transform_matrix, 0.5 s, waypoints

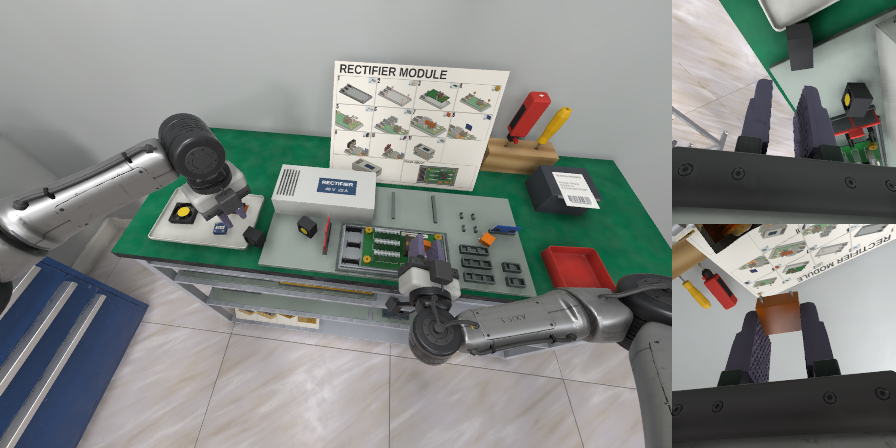R 462 -205 124, 97 -22 -9, 23 93 29, 28. L 555 179 151, 0 0 -100, 64 -76 0, 21. Camera 230 -6 585, 55 -5 -84, -9 -100 0
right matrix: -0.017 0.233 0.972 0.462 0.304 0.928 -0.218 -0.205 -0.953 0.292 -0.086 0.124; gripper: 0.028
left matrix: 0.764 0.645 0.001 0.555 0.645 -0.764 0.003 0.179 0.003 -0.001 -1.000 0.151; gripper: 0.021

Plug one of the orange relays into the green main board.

right matrix: 0.001 0.222 0.975 0.453 0.009 0.975 -0.222 -0.189 -1.000 0.009 -0.001 0.066; gripper: 0.000
left matrix: 0.765 0.644 0.002 0.555 0.644 -0.765 0.002 0.179 0.003 0.000 -1.000 0.151
